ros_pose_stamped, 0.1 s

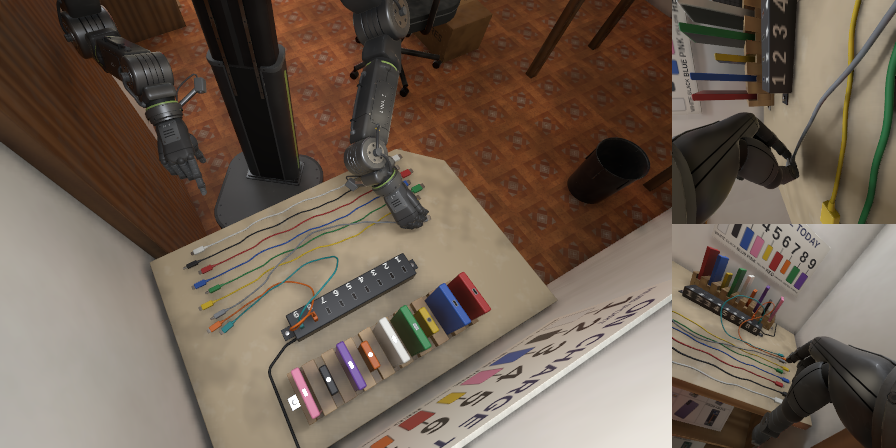R 408 81 142, 18 24 -96, 88 39 26, 60, tips 13 -11 103, 13 88 104, 5 36 63, -9 33 56, -18 33 50. L 379 538 28, -25 62 -74, -93 -37 0, 5, tips 12 -27 105, 13 -51 107, 5 -38 55, -8 -35 49, -18 -34 44. Base. Camera 763 405 759, -42 -6 -90, -16 99 1
right_pose: {position: {x: 0.4076, y: 0.0813, z: 0.1417}, orientation: {x: 0.533, y: 0.833, z: 0.149, w: 0.011}}
right_gripper: {position: 0.0601}
right_thumb: {thumb_x: 0.0127, thumb_y: -0.0106, thumb_z: 0.1032}
right_index: {index_x: 0.0127, index_y: 0.0876, index_z: 0.1043}
right_middle: {middle_x: 0.0050, middle_y: 0.0365, middle_z: 0.0626}
right_ring: {ring_x: -0.0086, ring_y: 0.0335, ring_z: 0.0558}
right_little: {little_x: -0.0180, little_y: 0.0329, little_z: 0.0499}
left_pose: {position: {x: 0.3792, y: 0.5383, z: 0.0276}, orientation: {x: -0.771, y: 0.526, z: 0.298, w: 0.201}}
left_gripper: {position: 0.0049}
left_thumb: {thumb_x: 0.0119, thumb_y: -0.0267, thumb_z: 0.1049}
left_index: {index_x: 0.0128, index_y: -0.0508, index_z: 0.1069}
left_middle: {middle_x: 0.0054, middle_y: -0.0375, middle_z: 0.0554}
left_ring: {ring_x: -0.0083, ring_y: -0.0350, ring_z: 0.0494}
left_little: {little_x: -0.0180, little_y: -0.0344, little_z: 0.0444}
base: {forward: 0.0000, left: 0.0000, turn_left: 0.000}

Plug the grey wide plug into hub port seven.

right_pose: {position: {x: 0.4073, y: 0.0813, z: 0.1417}, orientation: {x: 0.533, y: 0.833, z: 0.150, w: 0.011}}
right_gripper: {position: 0.0603}
right_thumb: {thumb_x: 0.0125, thumb_y: -0.0103, thumb_z: 0.1033}
right_index: {index_x: 0.0126, index_y: 0.0891, index_z: 0.1042}
right_middle: {middle_x: 0.0055, middle_y: 0.0368, middle_z: 0.0629}
right_ring: {ring_x: -0.0087, ring_y: 0.0335, ring_z: 0.0559}
right_little: {little_x: -0.0177, little_y: 0.0330, little_z: 0.0498}
left_pose: {position: {x: 0.3878, y: 0.5408, z: 0.0398}, orientation: {x: -0.786, y: 0.528, z: 0.263, w: 0.186}}
left_gripper: {position: 0.0000}
left_thumb: {thumb_x: 0.0129, thumb_y: -0.0353, thumb_z: 0.1029}
left_index: {index_x: 0.0138, index_y: -0.0418, index_z: 0.1045}
left_middle: {middle_x: 0.0054, middle_y: -0.0375, middle_z: 0.0555}
left_ring: {ring_x: -0.0084, ring_y: -0.0352, ring_z: 0.0496}
left_little: {little_x: -0.0178, little_y: -0.0345, little_z: 0.0443}
